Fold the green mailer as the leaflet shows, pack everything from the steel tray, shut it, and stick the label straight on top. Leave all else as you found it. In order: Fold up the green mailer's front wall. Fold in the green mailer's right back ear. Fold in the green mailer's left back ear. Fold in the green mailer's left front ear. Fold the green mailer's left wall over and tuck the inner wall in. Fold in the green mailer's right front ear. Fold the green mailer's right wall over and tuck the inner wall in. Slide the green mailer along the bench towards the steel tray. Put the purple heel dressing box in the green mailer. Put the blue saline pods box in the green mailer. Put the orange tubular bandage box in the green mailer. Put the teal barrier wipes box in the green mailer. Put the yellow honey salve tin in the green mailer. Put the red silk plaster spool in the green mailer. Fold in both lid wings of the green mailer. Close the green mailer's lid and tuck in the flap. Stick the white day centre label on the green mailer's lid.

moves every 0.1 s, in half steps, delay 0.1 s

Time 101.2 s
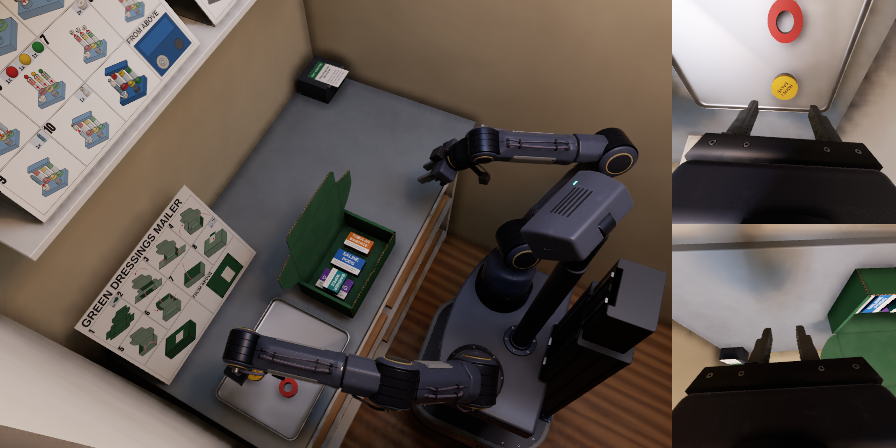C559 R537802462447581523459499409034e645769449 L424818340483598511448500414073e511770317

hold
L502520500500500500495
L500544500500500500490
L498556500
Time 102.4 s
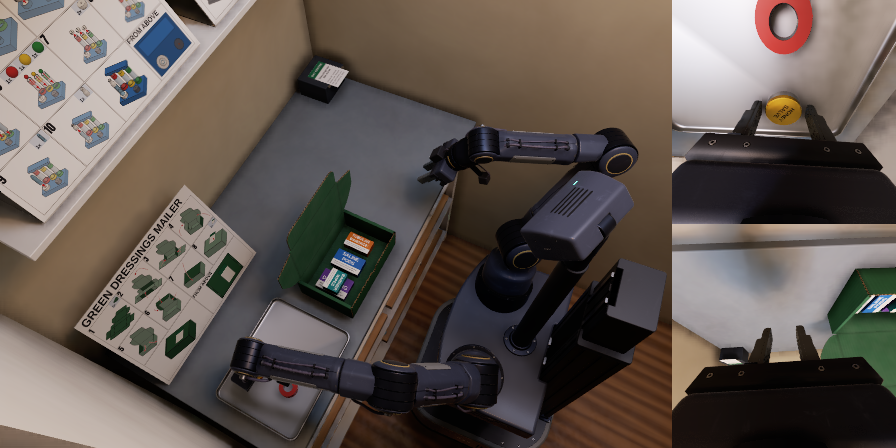C559 R537802462447581523459499409034e645769449 L423836341482598511448500414063e510771316

L502498498500500500475
hold
hold
hold
hold
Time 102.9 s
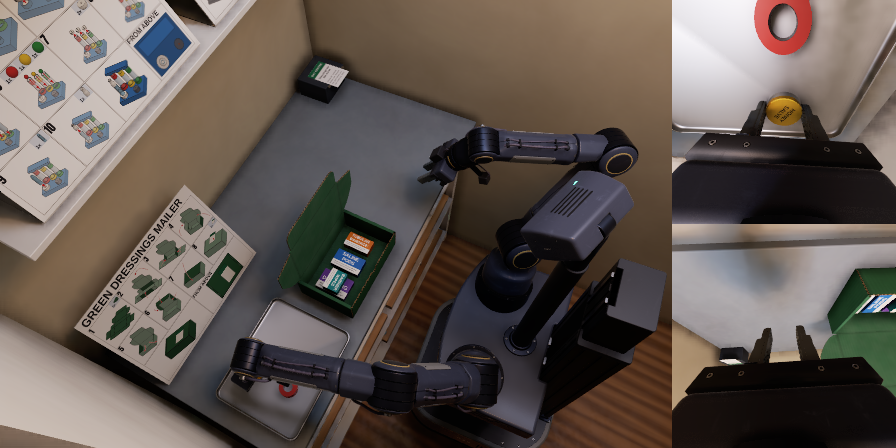C559 R537802462447581523459499409034e645769449 L423836341483598511448500414050e510771316

hold
L502478500
L502442500
L513416506
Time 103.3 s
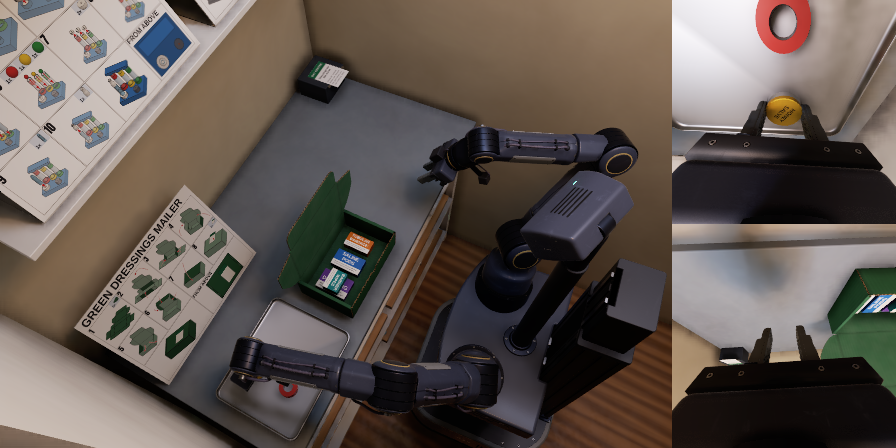C559 R537802462447581523459499409034e645769449 L423834341483598511448500414049e510771316

L532414518
L555426532
L576444541500498500500
L589456550
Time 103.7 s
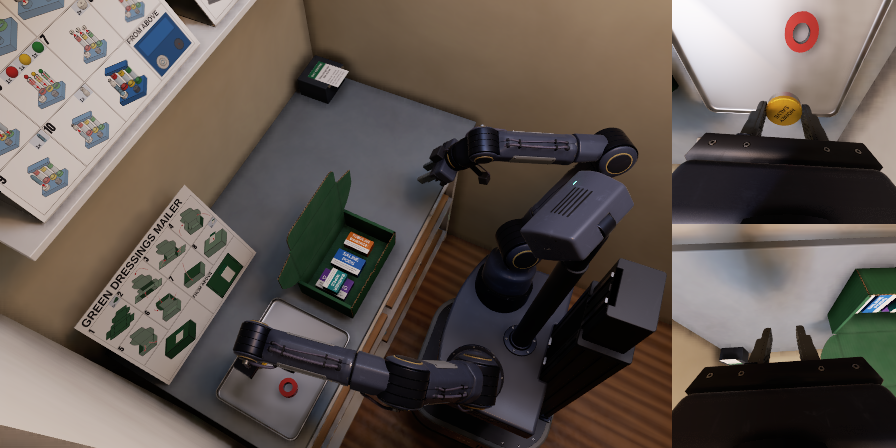C559 R537802462447581523459499409034e645769449 L431817345482598511448500414049e515767317

L592462554500498500500
L591468562
L582476569
L576484580
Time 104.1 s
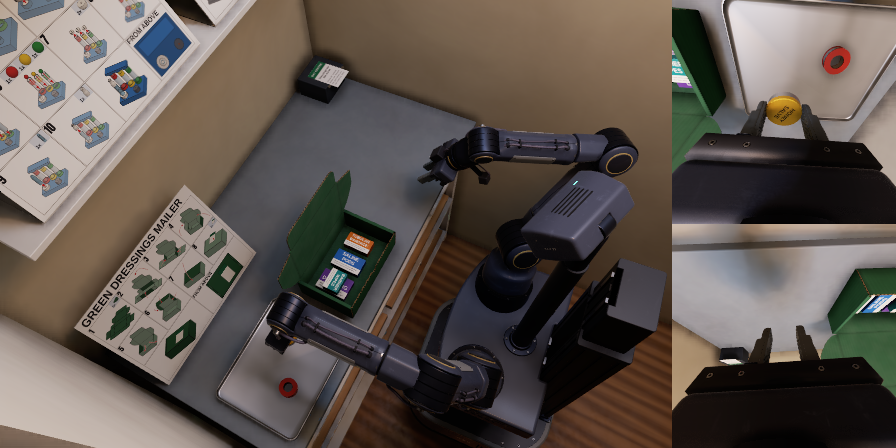C559 R537802462447581523459499409034e645769449 L450810357482598510450500414049e528760315

L570494587500498500500
L562504592
L557508595
L553510596
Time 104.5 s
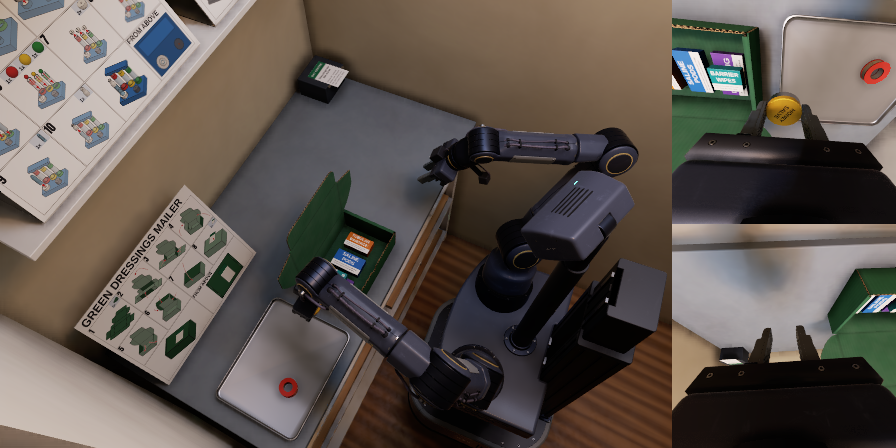C559 R537802462447581523459499409034e645769449 L462809373481598510451499413049e532759317

L551512596
L552512600e473504540
L550512598
L552512598
